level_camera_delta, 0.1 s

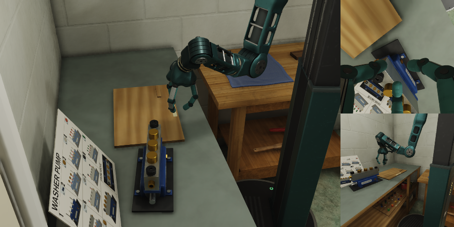R 13 729 1089, -13 99 -6, 52 2 -86, 39, tips 0 -28 152, 24 14 152, -24 14 152. Base. Camera 934, -1 57 82, 100 2 0

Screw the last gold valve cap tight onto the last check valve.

R511524515495518505499t500500500i500500500m500500500 B500500500
